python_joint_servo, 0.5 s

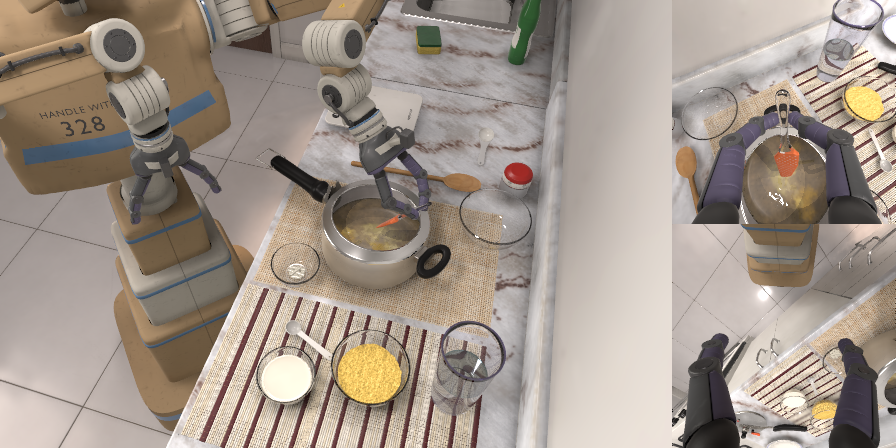R joints 122 -15 -89 87 -84 30 104, 282 33 184, 0 0 -100, 0 100 0, 126, tips 0 -74 146, 0 74 147. L joints 129 48 -122 117 -72 -24 -97, 507 389 202, 67 24 -70, 32 -95 -1, 8, tips 0 12 145, 0 -12 146. Torso joints 531. Camera 960 -14 919, -54 29 -79, 48 88 0
right.servo_j([2.123, -0.263, -1.550, 1.519, -1.466, 0.522, 1.815])
right.gripper.move(0.126)
right.move_thumb(0.000, -0.074, 0.146)
right.move_index(0.000, 0.074, 0.147)
left.servo_j([2.260, 0.842, -2.128, 2.050, -1.262, -0.426, -1.691])
left.gripper.move(0.008)
left.move_thumb(0.000, 0.012, 0.145)
left.move_index(0.000, -0.012, 0.146)
torso.move(0.531)

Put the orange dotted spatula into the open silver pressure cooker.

right.servo_j([2.122, -0.262, -1.550, 1.522, -1.466, 0.520, 1.817])
left.servo_j([2.125, 0.828, -2.195, 2.037, -1.150, -0.558, -1.687])
left.gripper.move(0.000)
left.move_thumb(0.000, 0.008, 0.144)
left.move_index(0.000, -0.005, 0.143)
